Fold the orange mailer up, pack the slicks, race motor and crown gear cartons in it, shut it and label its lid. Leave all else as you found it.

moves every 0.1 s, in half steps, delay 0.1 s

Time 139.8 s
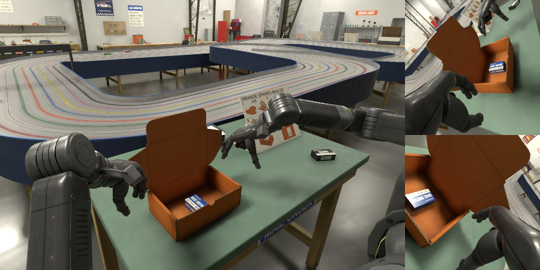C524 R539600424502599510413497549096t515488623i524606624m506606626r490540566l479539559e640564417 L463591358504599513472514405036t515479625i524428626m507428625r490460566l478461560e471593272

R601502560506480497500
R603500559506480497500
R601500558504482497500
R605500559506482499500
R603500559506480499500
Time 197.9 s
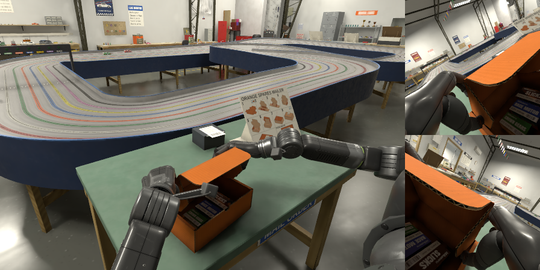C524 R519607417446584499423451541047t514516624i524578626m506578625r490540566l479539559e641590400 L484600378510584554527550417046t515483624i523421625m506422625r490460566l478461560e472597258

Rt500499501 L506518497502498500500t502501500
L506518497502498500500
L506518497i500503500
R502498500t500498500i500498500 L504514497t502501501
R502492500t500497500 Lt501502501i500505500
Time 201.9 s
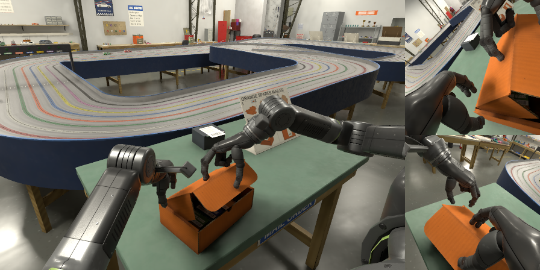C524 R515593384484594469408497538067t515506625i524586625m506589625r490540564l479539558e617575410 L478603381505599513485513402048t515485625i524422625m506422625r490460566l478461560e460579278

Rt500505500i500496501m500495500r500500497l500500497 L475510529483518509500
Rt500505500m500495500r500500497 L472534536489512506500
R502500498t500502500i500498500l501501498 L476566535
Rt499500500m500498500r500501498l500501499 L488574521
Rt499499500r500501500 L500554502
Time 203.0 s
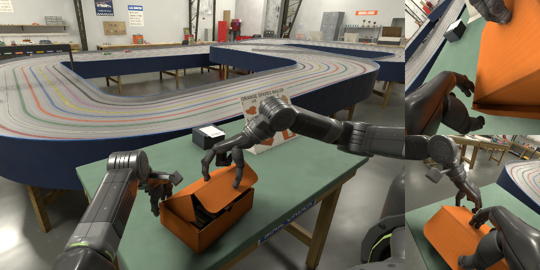C524 R515593384484594469407497538064t516507625i524585625m506587625r490541563l479540557e617575410 L473618388501600504475504403048t515485625i524422625m506422625r490460566l478461560e464581287

Rl500499501
Rr500499501
L502496500
Rt500499500l500500501
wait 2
R504500499503498504500 L507498495500498500500
R506504501504498509500 L511498492
R505512503508498521500 L509498492
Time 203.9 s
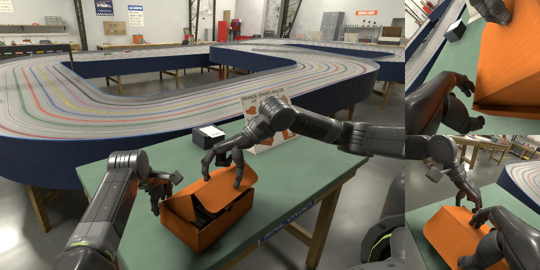C524 R515594384483594470407495537066t516505625i524585625m506587625r490540564l478539559e619576410 L474618388501600503476504403048t515485625i524422625m506422625r490460566l478461560e464582286

R500518508512500528500
R492524514510500522500i500504500m500503500
R483526518i500501500m500501500
R479524520500500502500t497499499i500503500m500503500r500500502l500500501
R481520518499500496500i500502500
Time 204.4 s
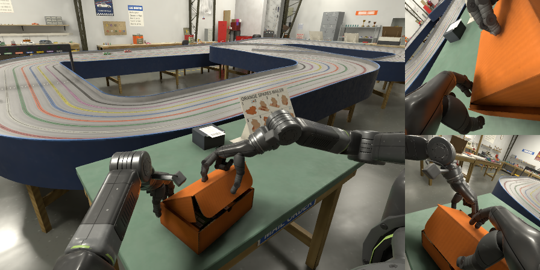C524 R512599387470592475409480536070t517503625i524587626m506588625r490540565l478539559e623582408 L474618387501600503476504403048t515485625i524422625m506422625r490460566l478461560e464582286

R484518513497500494500
R488518512499500496500t496503500e486496501
R495520507503500506500e509506496
R506522499508500519500t496505500
R518526488512500528500t497506500
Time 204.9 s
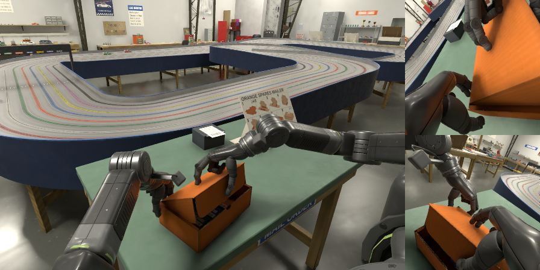C524 R510603389470592475409480536074t515501624i524589626m507590625r490540566l478539560e624583407 L474618387501600504476504403048t515485625i523422625m506422625r490460566l478461560e464581286

R523524483514500532500
R518514486510500522500t497506501m500498500
R510504490504500511500t498507501m500499500
Rr499499499
hold
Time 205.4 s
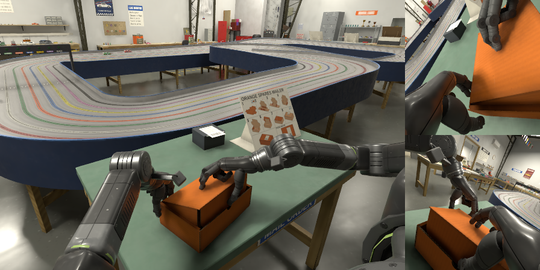C524 R513607387455587481414462534071t514503624i524589626m506589625r490541567l478539560e632589403 L474618387501600503476504403048t515485625i524422625m506422625r490460566l478461560e464582286

hold
R506500499497496493500t500499501i500507500m500507500
R510500498493492485500t500493501i500510500m500511500 Li501500501
R513498495493494483500t500490500i500509500
R517500491493498483500t500489499r501500500l501500500 Li500501500
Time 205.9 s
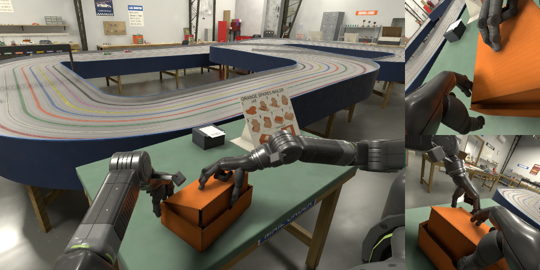C524 R514607387463590477410471532084t514500626i524599626m506599625r489540566l478539560e631585405 L474618387501600503476504403048t515485625i524421626m506422625r490460566l478461560e464582286

R516506489496500489500t500491498 Li499500499
R513512491t501492498
R511518492t501498499
R511520492t501501500
R509522492t500502501
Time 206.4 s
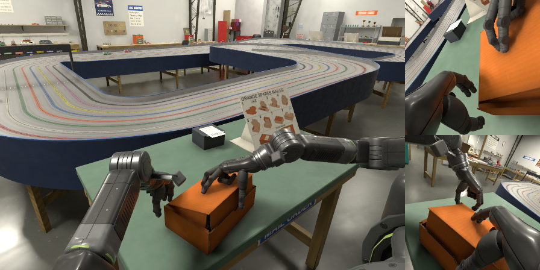C524 R518610385466591476409475532096t515492624i524600626m507605624r490540566l479539560e632585405 L474618387501600503476504403048t515485625i523421625m506422625r490460566l478461560e464582286

R505522495500500500500m499494501
R503522495m499493501
R503522495500500500500t500501500m499492502
R503522495500500502500m499491502
R503520495m499490502
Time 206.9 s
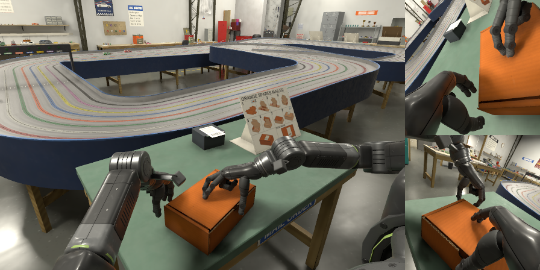C524 R518614385464590477410472532094t515493624i524600626m507604625r490540566l479539560e634588403 L474618387501600503476504403048t515485625i523421625m506422625r490460566l478461560e464582286

R503516495500500500500m499490501
Rm499489501
Rm499488501
Rm499487502
Rm499486502
R503510495m498486502 L498474498t500496499i500504500m500504500
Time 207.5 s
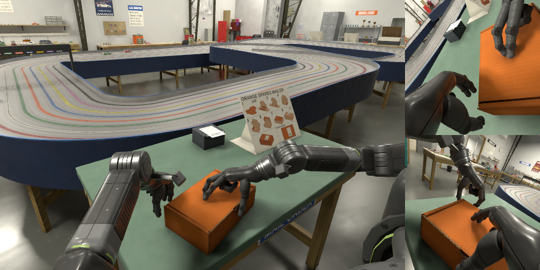C524 R518615385462590477410470532094t515493624i524600626m507604625r490540566l479539560e635589402 L474618387501600503476503403048t515485625i523421625m506422625r490460566l478461560e464582286

R503506495m498485502 L490432500t501490498m500504499r500500499l501500499
R496504503497502494500m498484502 L484402491t500498500i500501500m500502500r500499500l501500500e478452502
R485504517497508494500m499483501 L480402471t500495500i500502500m500503500
R475506527497516494500m498485501 L482424449504500499500t501485497i499508499m500509498r500499498l500499498
R470510536499520494500 L483448434510500498500t500498500i500501500m500501500r499500500l499500500
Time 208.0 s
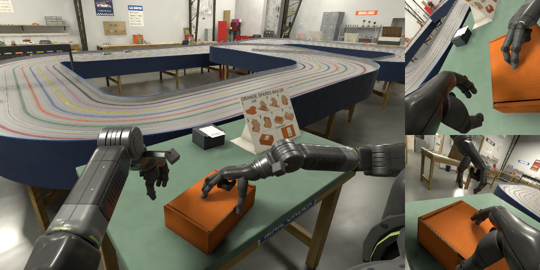C524 R515614387461590478412471536093t515491624i524600626m508596625r490540566l479539560e632589402 L471599382501600505476505403033t515475624i523427625m506428625r490459565l479461559e459573283

R466510537499520496500t500503501m496492501 L487466425515502495500t500506501m500497501r500500501l500500501
R467512539499520496500t500505501m496494501 L487472425517504495500
R476504531497516494500m496496501e470502502 L491478443515502495500r500500501
R488492521t500506502m496497501e479490508 L496486470
R503464514499504496500t500506502m496498501e493478516
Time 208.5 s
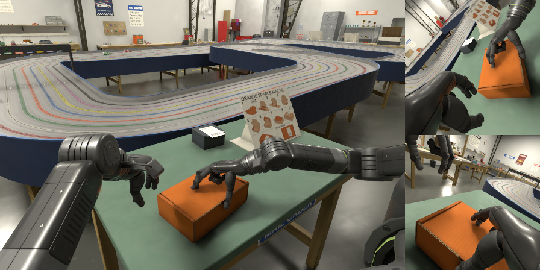C524 R508613394460590483416472547091t515492624i524600626m506594626r490540566l479539560e625591402 L468592367504598517476518405040t515481625i523425625m506426626r490460566l479461560e457572263

R518428511m497499500
R534412518502496498500t500502500m501505499
R547424532507486495500t500498499m503507499
R557450550515476491500m503506499
R564470565517470491500
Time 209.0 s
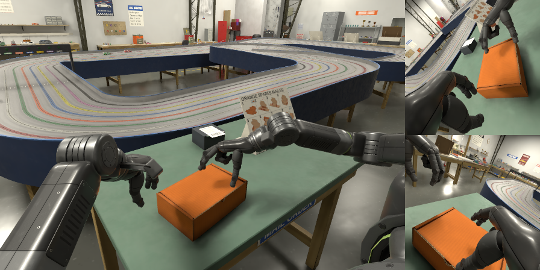C524 R517597401465592485412473539090t515495625i524600626m506599625r490540566l479539560e632579408 L469592367504598517475518405040t515481625i523425625m506425626r490460566l479461560e457572263

R569482574517470491500
R569486574517470491500t500499500m500501500
R569486572518468490500
R569486572518466490500
R569486574518468488500
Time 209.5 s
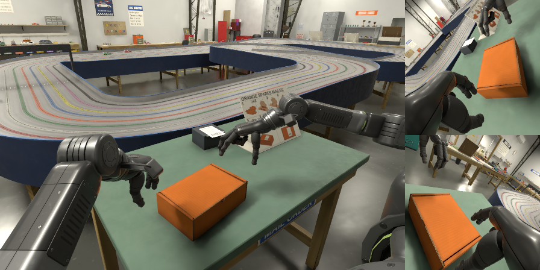C524 R536594423477597492403478506092t515493624i524600626m506600625r490540566l479539560e644568410 L469592367504598517475517405040t515481625i523425625m506425626r490460566l479461560e457572263

R569486574520468488500
R556488556517474491500
R530494527
hold
R500498498
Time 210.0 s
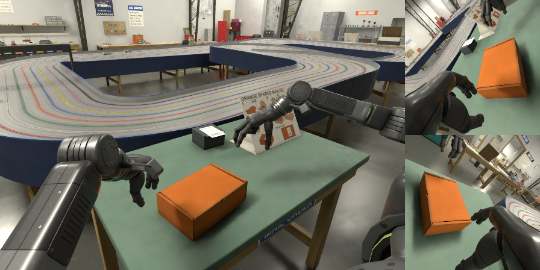C524 R545592433483598498402483491092t515493624i524600626m506600625r490540566l479539560e647565410 L469592367504598517475517405040t515481625i523425625m506425626r490460566l479461560e457572263

R500498498
B500499500
B504491499
B509477498
B515462497
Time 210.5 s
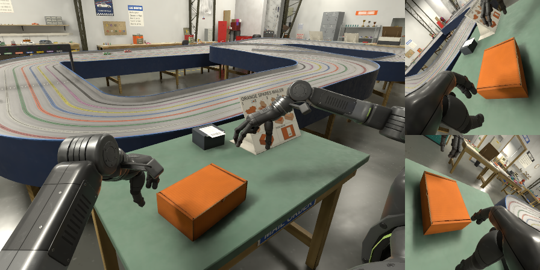C524 R546591435483599499402483491092t515493624i524600626m506600625r490540566l479539560e649565413 L470592370505598518475518405040t515481625i523425625m506425626r490460566l479461560e459572267

B518454496
B519454496
B515463497
B509478498
hold
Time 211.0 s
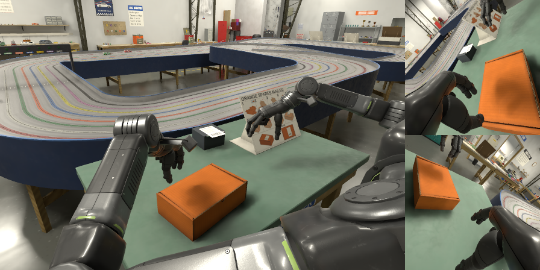C524 R560593457482598498402482492092t515493624i524600626m506600625r490540566l479539560e661565431 L483592393504599516474517405040t515481625i523425625m506425626r490460566l479461560e469572286

hold
hold
hold
hold
hold
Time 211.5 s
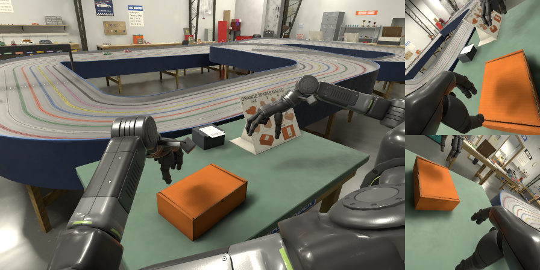C524 R559592455483599498402483492092t515493624i524600626m506600625r490540566l479539560e661565431 L482592391505598517474517405040t515481625i523425625m506425626r490460566l479461560e469572287

hold
hold
hold
hold
R487496517503514506500t500503500i500498500m500497500
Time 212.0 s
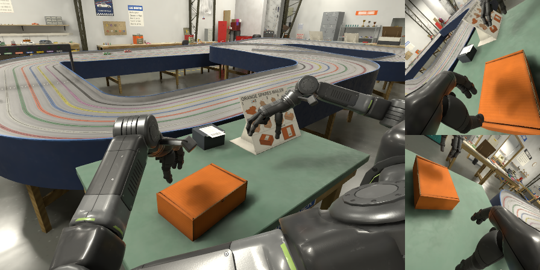C524 R559592455483598499402483493092t515493624i524600626m506600625r490540566l479539560e661565431 L482592391504598517474517405040t515481625i523425625m506425626r490460566l479461560e469572287

R472492534506528511500t500508500i500492500m500492500
R461490542507534515500t500512500i500489500m500488500
R461490542507534515500t500511500i500490500m500488500
R461490540509534515500t500511500i500490500m500488500
R463490542509536515500t500502500i500501500m500498500
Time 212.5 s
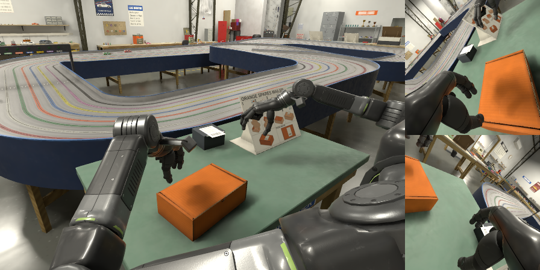C524 R550590465473596509406472517064t515507625i524586626m506585625r490540566l479539560e658566431 L482592391505598517474517405040t515481625i523425625m506425626r490460566l479461560e469572287

R461490542509536517500t500510500i500496500m500496500r500500499l500500499
R461490542509536517500t500500499i500499500r499500500l500499500
R461490540509534515500t500503500m500495500l500500501
R461490542509536515500t500502500i500496500r500500501l500500501
R461492542509536515500t500503500
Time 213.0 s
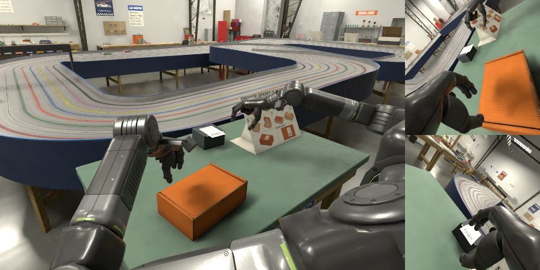C524 R539588478466590527421457545053t515513624i524582626m506580625r490540566l479539560e649571432 L482592391504598517474517405040t515481625i523425625m506425626r490460566l479461560e469572287

R463492542509534515500
R463492540509534515500t500510499i499496499m500494499r500500499l500500499
R461492542509536515500t499500500i500499500m500499500r500501500
R463496540509536515500t500498500m500501500
R466500535509536515500e434530486
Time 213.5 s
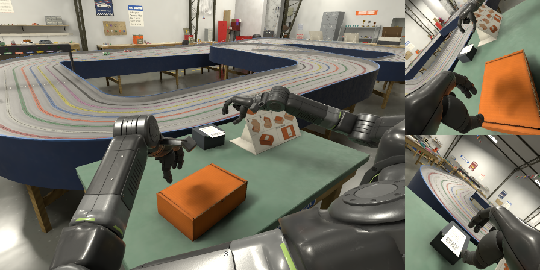C524 R529587489465583543444445562049t515515624i524580626m506579625r490541566l478539559e634579430 L482592391505598517474517405040t515481625i523425625m506425626r490460566l479461560e469572287

R473518528511530516500
R479536520518524517500r500499500
R491568508524514518500
R501590496528506519500
R510596488528500519500
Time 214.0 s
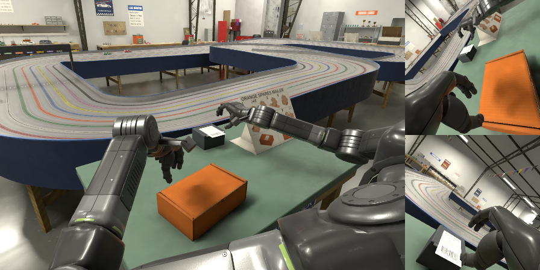C524 R525598493461571559462429559051t515514624i524580626m506579625r490540566l478539559e626593421 L482592391505598517474517405040t515481625i523425625m506425626r490460566l479461560e469572287

R511590486528500517500e496578429
R510576488523500512500e493556442
R504544491e492528469
R501516496505500503500e496510489
Re498500500
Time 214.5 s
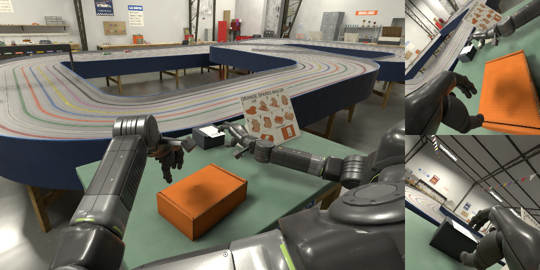C524 R526613491455557569469418548051t515514624i524580626m506579625r490540566l478539559e626605410 L482592391505598517474517405040t515481625i523425625m506425626r490460566l479461560e469572287

hold
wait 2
R504496499
R504494501
hold
hold
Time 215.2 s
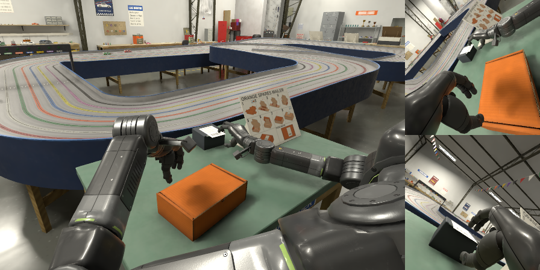C524 R526613491455557569469418548051t515514624i524580626m506579625r490540566l478539559e626605410 L482592391505598517474517405040t515481625i523425625m506425626r490460566l479461560e469572287

hold
R496498511t500504500i500496499m500496500
R488498525t500505500i500494499m500495500
R482498532t500505500i500495500m500495500
R481498530t500504500i500496500m500495500
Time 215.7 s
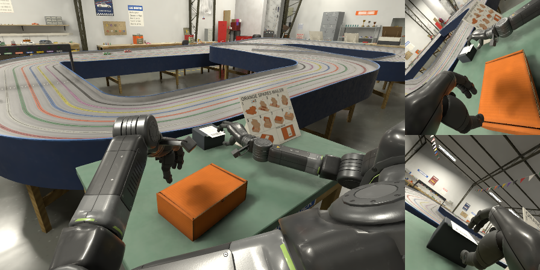C524 R524613496455557569469418548042t515518624i524575625m506575625r490540566l478539559e622603411 L482592391505598517474517405040t515481625i523425625m506425626r490460566l479461560e469572287

R483498530t500504500i500496500m500495500
R485496527i500495500m500495500
R491498516t500504500i500496500m500495500
R497496505t500504500i500496500m500495500
Rt500504500i500495500m500495500
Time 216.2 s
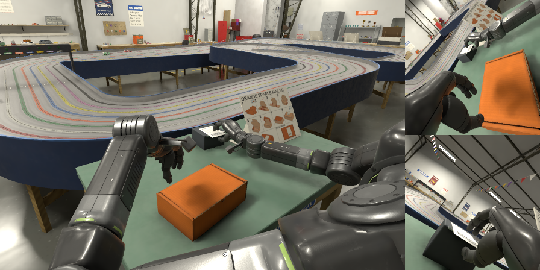C524 R520613501455557569469418548028t515524624i524568625m506566625r490540566l478539559e615600413 L482592391505598517474517405040t515481625i523425625m506425626r490460566l479461560e469572287

Rt500504500m500495500
Rt500504500i500496500m500495500
R502498500t500504500i500495500m500495500
Rt500504500i500495500m500495500
Rt500504500i500495500m500495500
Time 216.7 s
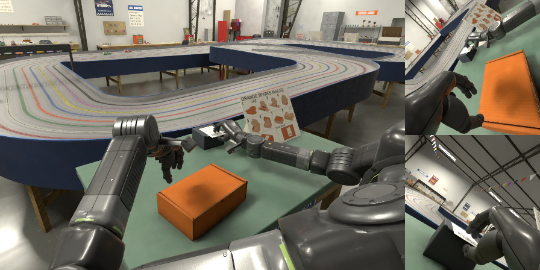C524 R520613501455557569469418548015t515530624i524561625m506559625r490540566l478539559e615600413 L482592391505598517474517405040t515481625i523425625m506425626r490460566l479461560e469572287

Rt500504500i500495500m500495500
Rt500504500i500495500m500495500
Rt500505500i500495500m500495500
Rt499505500i500495500m500496500
Rt499505500i500495500m500499500
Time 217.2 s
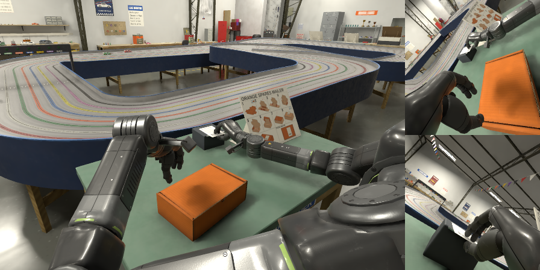C524 R520613501455557569469418548004t515535625i524554626m506553626r490540566l478539559e615600413 L482592391505598517474517405040t515481625i523425625m506425626r490460566l479461560e469572287

Rt500506500
Rt500504499i499498499m500497499
Rt501510497i498495498m500493497r500501498l501500499
Rt502516494i497492496m499490495r500500497l501500497
R504488499495500497500t502517493i498491496r500500497 Lt500493500i500505501m500506500
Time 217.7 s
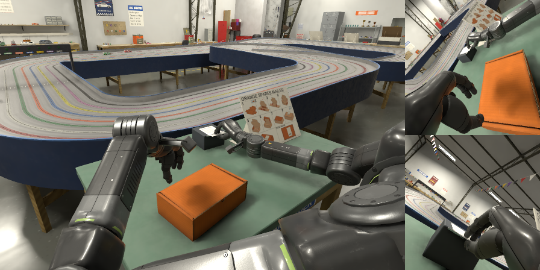C524 R520612501455557569469418548000t515539624i524553626m507553626r490540565l479539558e615600413 L482592391505598517474517405040t515481625i523425625m506425626r490460566l479461560e469572287

R506468499489500494500t502514494i498491496m499489494r500500497l501500497e510494508 L504502501502502500500t500487500i500510501m500512500
R507448497484500491500r500500497l501501498e519480525 L508504500504504499500t500487500i500512500m500513500
R503436495479500486500m499491495r500500497l501501498 L510506500504506499500t500496499i500503499m500502499l500500499
R498438502472500481500m498493496r500500497l500500498 L508506500504506499500i500503499m500502499
R492436512465500478500t501512496r500500497l500500498 L507508503504504497500t500498499i500502499m500502499
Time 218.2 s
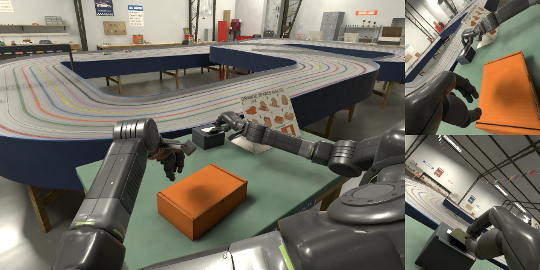C524 R521600501463573557460432561000t515540623i524551625m506550625r491540560l479540554e619592421 L484594391506598519471520407019t515470624i523435625m506436625r490460566l479461559e469574286

R491436516463498477500l500500498 L507510503506504497500t501484495i499510498m500510497r500500498l500500499
R490436512463498477500 L508510500506506499500t503471489i498515495m499515494r500500497l501500497
R491438506463500479500r499501498l500501499 L508508500506506499500t504467484i498516494m499516492r500500497
R487444484468498482500 L508506500504506499500t499511504i501496502m500495503r500500501l500500501
R482450461475496485500 L508508500504506497500t499513505m501493504r500500501l500500501
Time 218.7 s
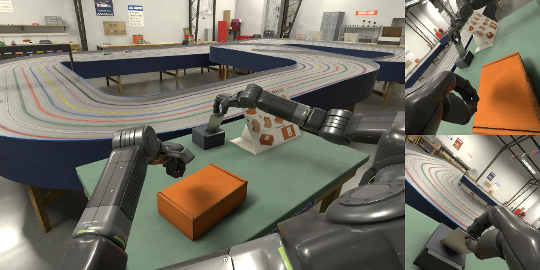C524 R519588502477591535450459576000t515540623i524551625m506550625r490541557l479541552e610571429 L485596392509597523467524409000t517451618i523444623m505448621r490460564l479461557e470576285

R478466429484494489500r500502499l500501499 L509510502504506497500t498515506m501491504r500500502l500500502
R475482401491492494500 L509508502506506497500t499508503l500500501
R476494387495492497500e509518496 L509508502506506499500m500498501r500500501
R477496382498492498500e505520495 L508508500506506499500
R477498384498492498500 L509508502504506499500
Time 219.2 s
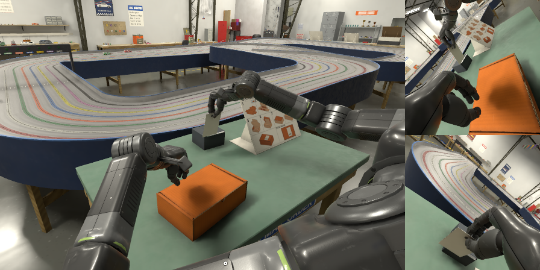C524 R512583475481595526442468575000t515540623i524551625m506550625r490542556l478542551e609571429 L487599393512596527462529412012t515467625i524440625m506439625r490460566l478461559e471578285

R475498383496490499500 L509508502504504497500
R475496383496492499500 L509508502504504497500
R475496383498492498500 L509510502506506499500
R475496381498492498500 L509510502506506499500
R475498383497492496500e466506482 L508510500504506499500
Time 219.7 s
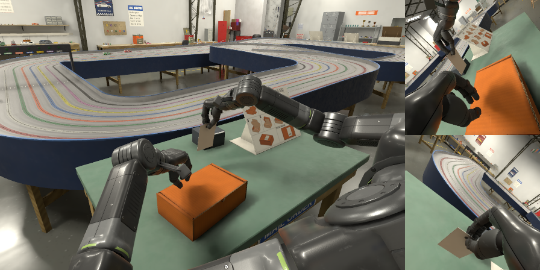C524 R507583448481595523437470572000t515540623i524551625m506550625r490542556l478542551e604576425 L488602394515594530459533415012t515467625i524440625m506439625r490460566l478461559e473581285

R475496383495492497500e465494486 L509508502504506497500
R477496384496490499500e462492483 L509506502506506497500
R477504390498490498500t500512495r500501499 L509508502506506499500
R474514397498492498500 L509508502504506499500
R480514430498496498500 L507506503502504500500
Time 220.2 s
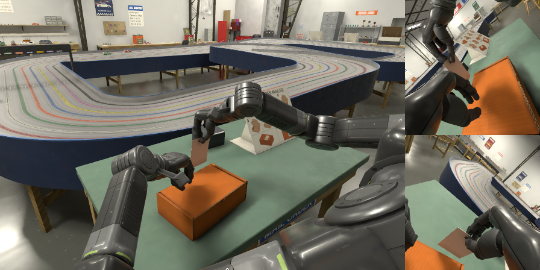C524 R500585417481596519431473567000t515540623i524551625m506550625r490543556l478542551e595577419 L490605395518593532455537419012t515467625i524440625m506439625r490460566l478461559e474583285

R492506469498498498500 L504500501
hold
hold
hold
R502496498
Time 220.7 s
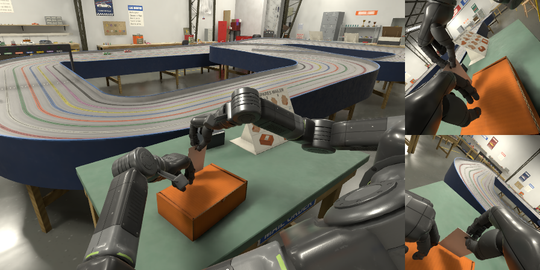C524 R499585416482597518431474567000t515540623i524551625m506550625r490543556l478542551e593577418 L490605395518593532455537419012t515467625i524440625m506439625r490460566l478461559e474583285

hold
R504502497 L502508500
R506512499 L504522499
R506518499 L504530501
R506518497 L504526499
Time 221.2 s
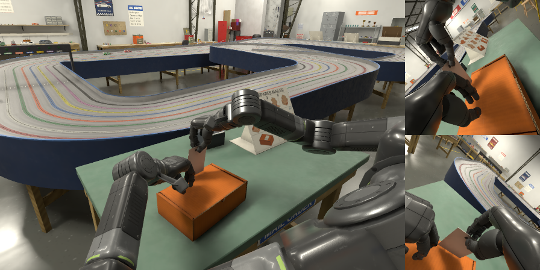C524 R499587415482597518431474567000t515540623i524551625m506550625r490543556l478542551e593578417 L490609395518593532455537419012t515467625i524440625m506439625r490460566l478461559e475585285

R512516489 L502520500
R523516481 L504524499
R530518476 L504526501
R533522471 Lt499505502
R533532471e520522500 Lt499508502
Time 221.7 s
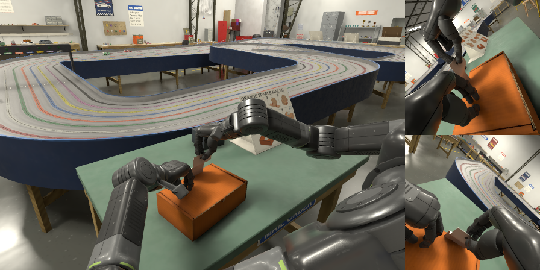C524 R505593409481596518431474567000t515540623i523551625m506550625r490543556l478542551e597583417 L490610394518593533455538419005t516460623i524440625m506439625r490460566l478461559e476586285

R533540471 Lt499510503
R532548473 Lt499512503
R528552474 Lt499513503
R519546484 Lt499514504
R512532489 Lt499515504
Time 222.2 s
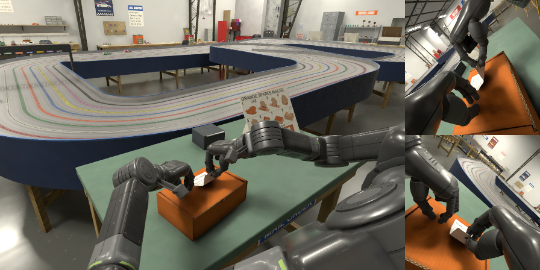C524 R512604403481597518431474567000t515540623i523551625m506550625r490543556l478542551e603590415 L490610394518593533455538419006t516461622i524440625m506439625r490460566l478461559e475586285

R507522495 Lt498516504
R506520497 Lt498517504
R504516499 Lt498518504
Lt498519504
Lt498520503
